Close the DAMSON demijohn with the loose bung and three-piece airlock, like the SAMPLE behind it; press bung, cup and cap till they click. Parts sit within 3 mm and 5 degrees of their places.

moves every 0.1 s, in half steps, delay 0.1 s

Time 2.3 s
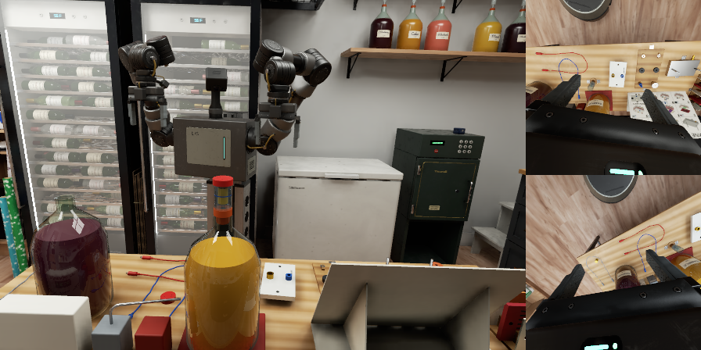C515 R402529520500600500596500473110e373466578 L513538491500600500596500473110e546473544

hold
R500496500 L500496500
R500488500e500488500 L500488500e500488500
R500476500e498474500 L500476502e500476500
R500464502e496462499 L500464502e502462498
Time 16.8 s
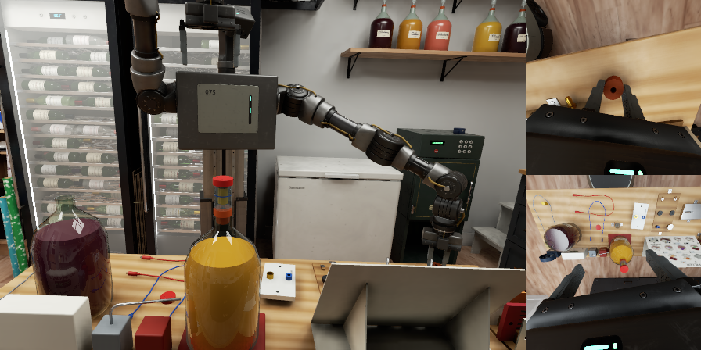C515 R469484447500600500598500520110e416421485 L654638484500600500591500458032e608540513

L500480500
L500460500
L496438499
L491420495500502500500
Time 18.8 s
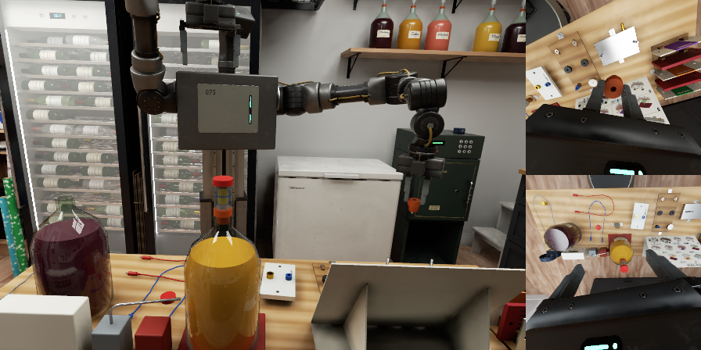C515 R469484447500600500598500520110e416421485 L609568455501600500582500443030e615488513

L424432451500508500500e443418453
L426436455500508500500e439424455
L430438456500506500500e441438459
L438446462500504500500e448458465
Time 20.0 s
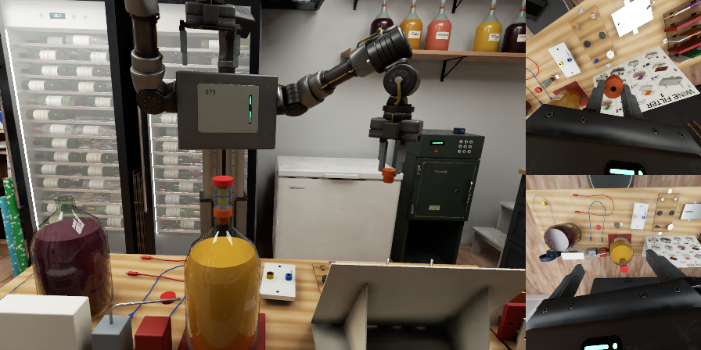C515 R469484447500600500598500520110e416421484 L582544437500600500578500437030e593462497

L500500500500500500500
hold
hold
hold
B498500497
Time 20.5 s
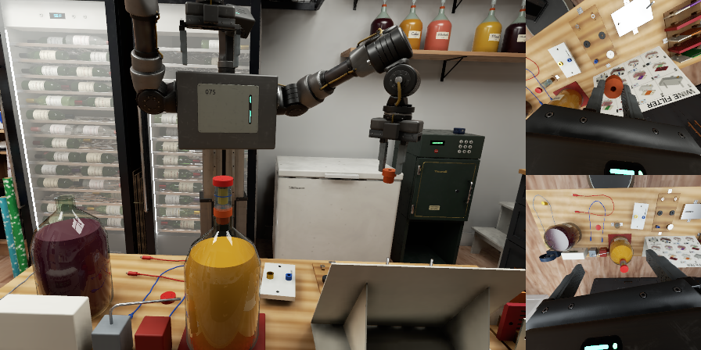C515 R469484447500600500598500520110e416421484 L582544437500600500577500436030e593462497

B491500488
B480500475
L494494505 B469501462
R491496513 B459502450
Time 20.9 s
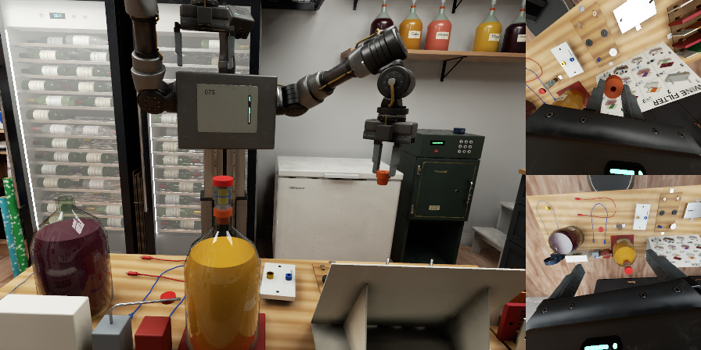C515 R463484450500600501599500515110e412421490 L576545436499600501574501433030e590462496

L489490509 B451503441
R492496509 B445503434
B441504428
L504502500 B437504423
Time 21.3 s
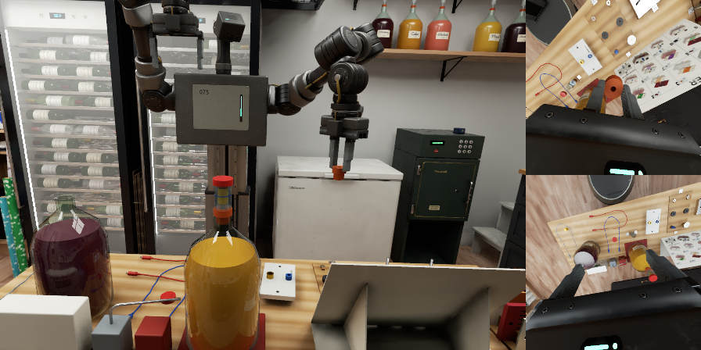C515 R439484475500600500600500497110e398421519 L547544440500600500561500420030e574462495

B437504423
B437504424
B439504425
B445504433
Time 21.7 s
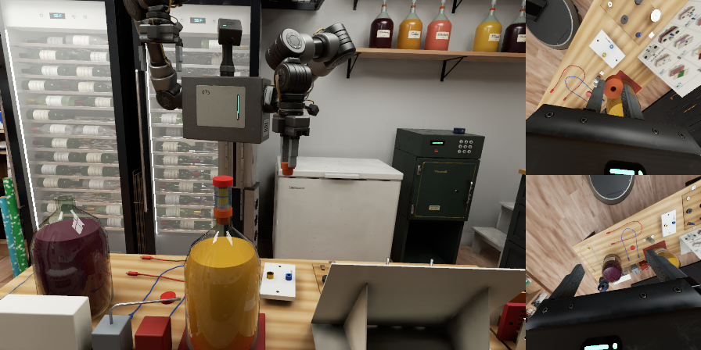C515 R418484510500600500597500474110e388421562 L515544451500600500541500409030e554462499

B452503441
B459502451
B469502464
R504502492 L504504494 B479501475
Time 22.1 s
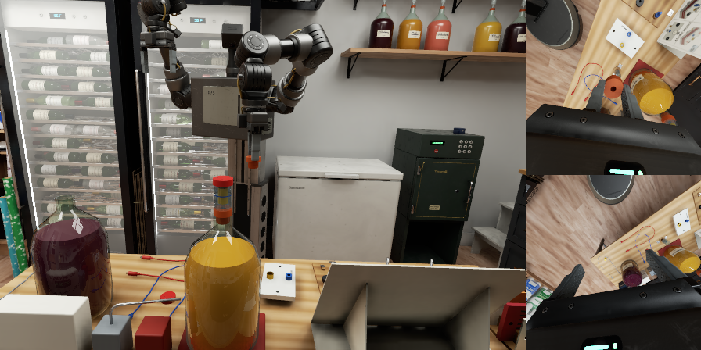C515 R408484538500600500591500459110e387421597 L494544464500600500525500403030e539462505

B491501489
R500502492 L502504494 B503501492
B517500482
R496504490 B530500464
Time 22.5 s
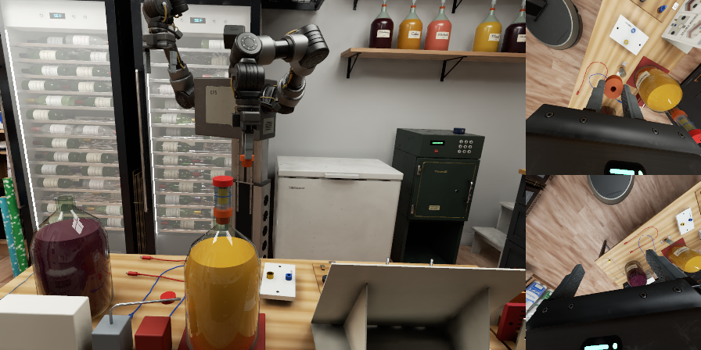C515 R407483543500600500590500456110e388421605 L490544466500600500522500402030e536462506

L488504492 B542499449
B551497438
L486500499 B560496429
R488502502 B563496427
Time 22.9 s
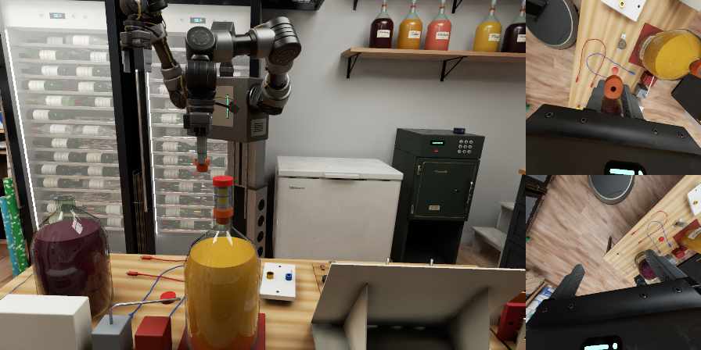C515 R385484537500600500582500443110e377421602 L455544448500600500507500400030e511462485

B563496428
B560496431
B554497438
B545497449
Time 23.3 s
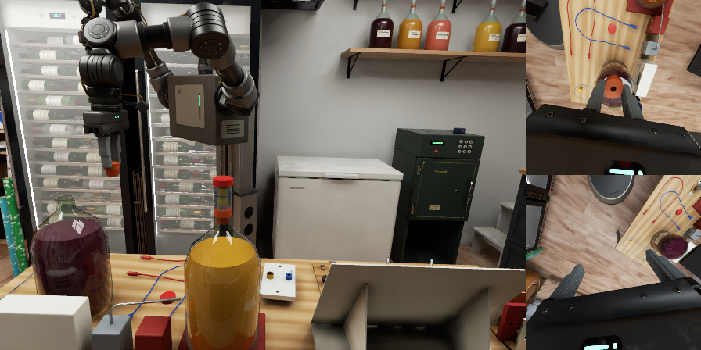C515 R352484535500600500569500427110e358421601 L404545434500600501487501401030e465462459

B533498462
R510496507 B520499479
R515494504 L512494503
L518494500
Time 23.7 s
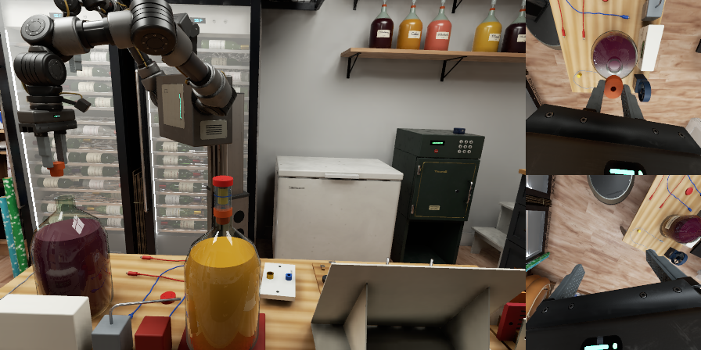C515 R335484537501600500561500421110e348421601 L377545431501600500477501403030e437462448

hold
hold
hold
hold
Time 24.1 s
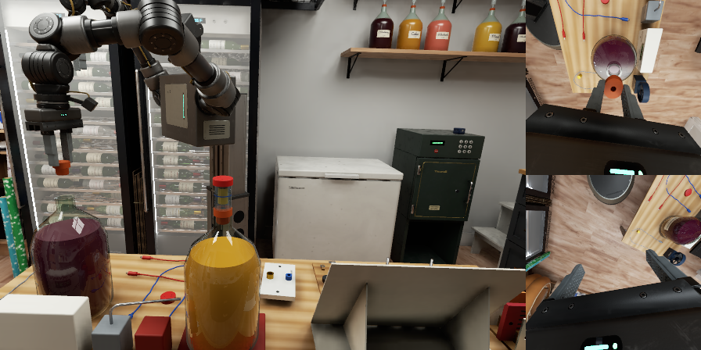C515 R339483536500600500562500421110e348421601 L381544431500600500478500403030e438462448

hold
hold
L505498502
hold
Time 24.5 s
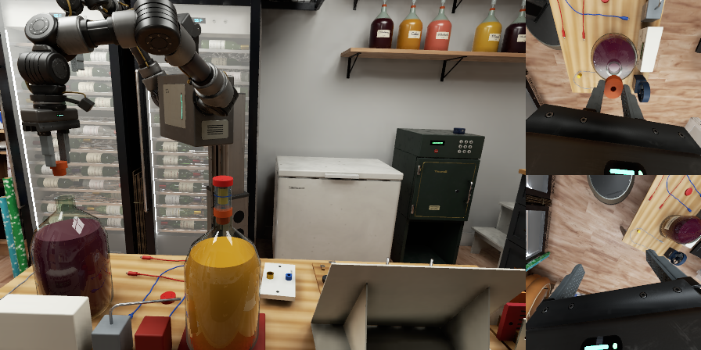C515 R338484536500600500562500421110e348421601 L380544431500600500478500403030e438462448

hold
L497508499
L501516497
L505522497
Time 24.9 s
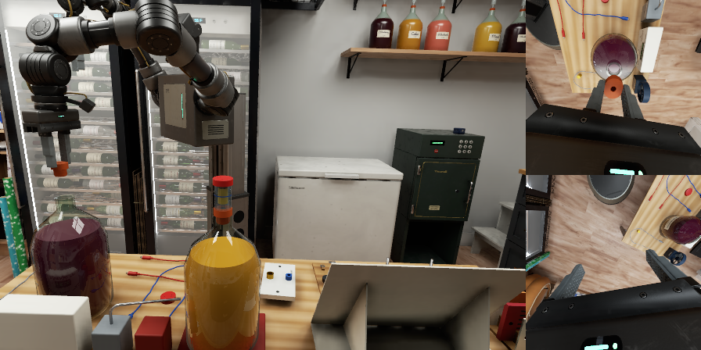C515 R338484536500600500562500421110e348421601 L380545431500600500478500403030e438462448

L505522497
L504516498
hold
L498500501500498500500
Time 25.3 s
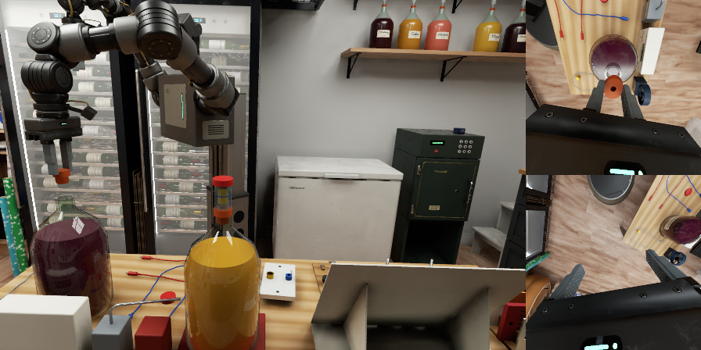C515 R338484536500600500562500421110e348421601 L381549430500600500478500403030e438465446

hold
hold
hold
L503506501501486502500
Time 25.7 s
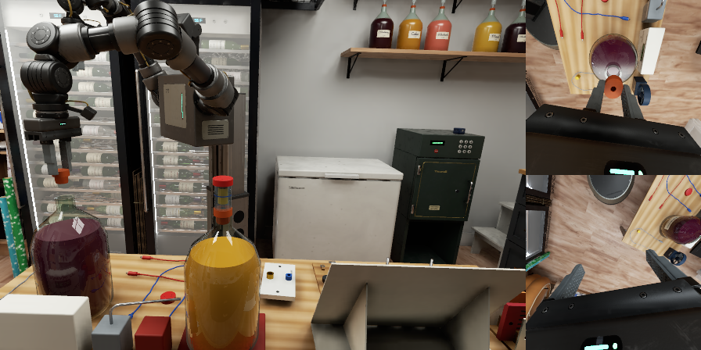C515 R338484537500600500562500421110e348421601 L380549430500600500478500402030e438465446

L501514502499472503500
L500520500499464503500
L498518501501464502500
L500518500502462504500
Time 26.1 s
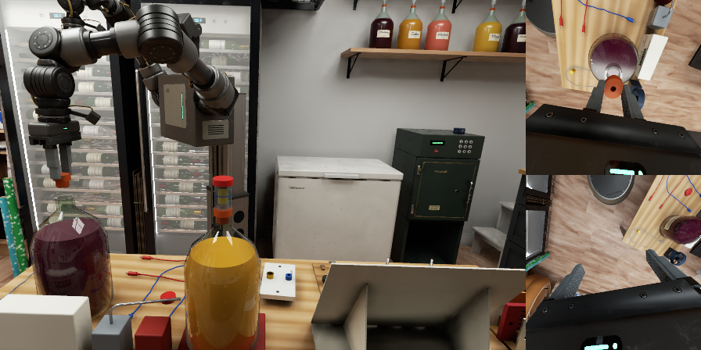C515 R338484536500600500562500421110e348421601 L380552430499600500498500400030e439468445

L500518500500462504500
L500518500499462503500
L501518502501464502500e502512495
L499520503501474502500e503508496
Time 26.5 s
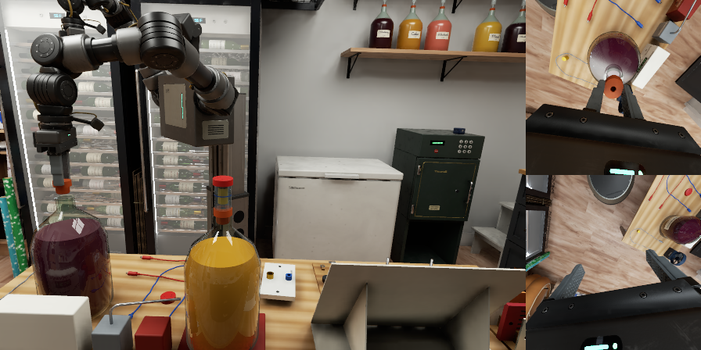C515 R338484536500600500562500421110e348421601 L380556430497600500525500403030e441472443

L498520501501484502490
L500518500500492500490
L500520500500498500490
L500520500500500500490
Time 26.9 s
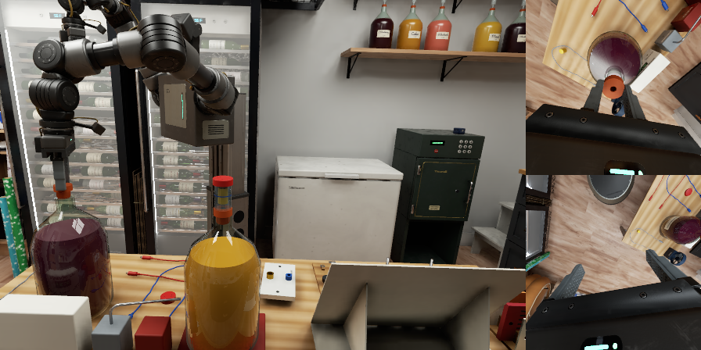C515 R338484537500600500562500421110e348421601 L380558431496600499536501407034e441473442

L499520498502502499490
hold
hold
L499520498501500497500
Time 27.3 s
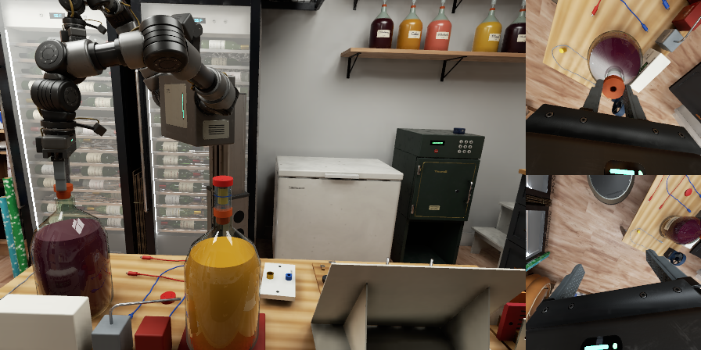C515 R338484537500600500562500421110e348421601 L381558431495600499536501407036e442474442

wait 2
L499516498
L499512498501498497500
L499508498503490496500
L499504498503482496500
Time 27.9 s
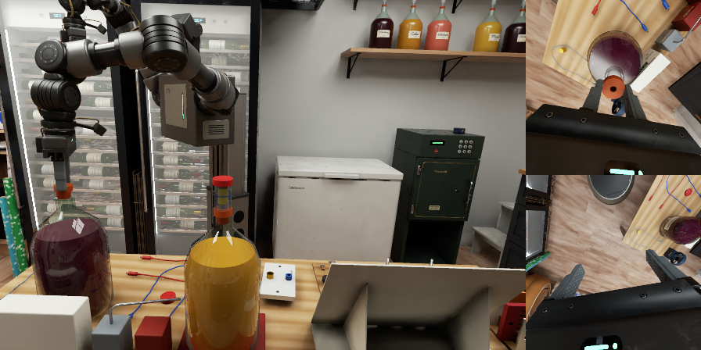C515 R338484537500600500562500421110e348421601 L381558431495600499536501407036e442474442

L499502498501474497500
L499502498501466497500
L499500498501464497500
L499498498501464497500
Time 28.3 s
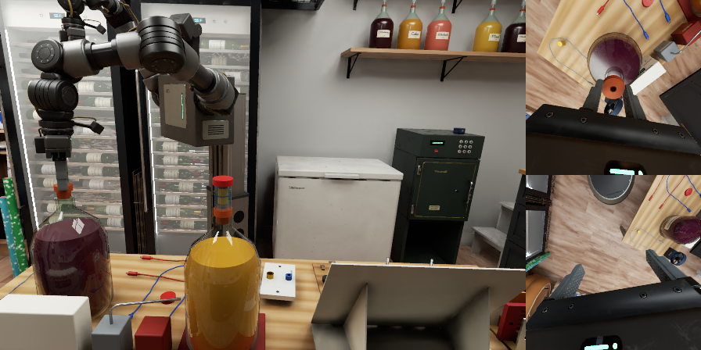C515 R338484537500600500562500421110e348421601 L381558431497600500552501415036e441474442

L500498500501464497500e494490505
L501496502503464496500
L501494502503464496500e494490505
L503496501501466497500
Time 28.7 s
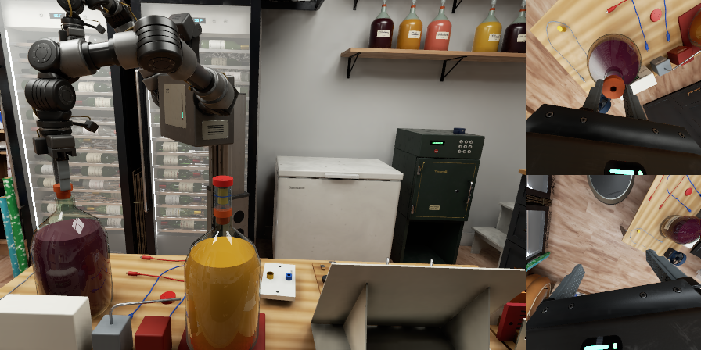C515 R338484536500600500562500421110e348421601 L381558430499600501573501431036e439473443

L503498501501472497500
L502500499502480499500
L500506500500490500500
L500512500
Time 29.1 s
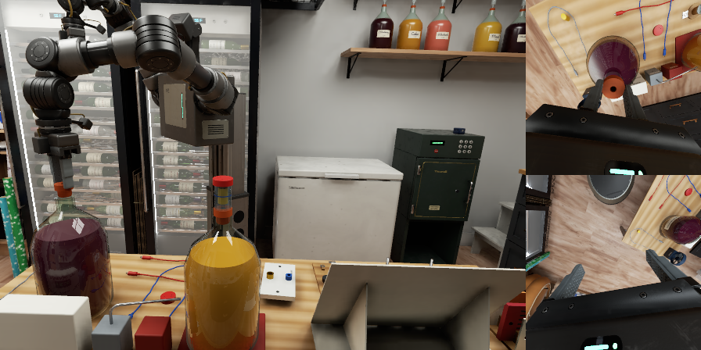C515 R338484536500600500562500421110e348421601 L381558431501600502585500448036e438473443

L500514500500500500500
L501514502
hold
hold
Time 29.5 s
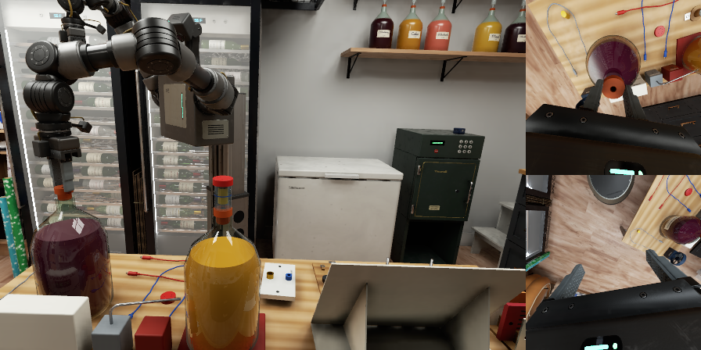C515 R338484537500600500562500421110e348421601 L381560431501600502586500449036e438475442

hold
L500514500
L501520502
L501524502
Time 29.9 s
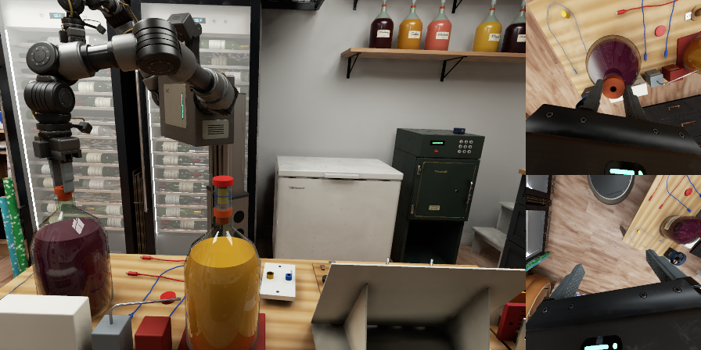C515 R338484537500600500562500421110e348421601 L381560431500600502586500449036e438475442

L503524501
L503528501
L503532501
hold
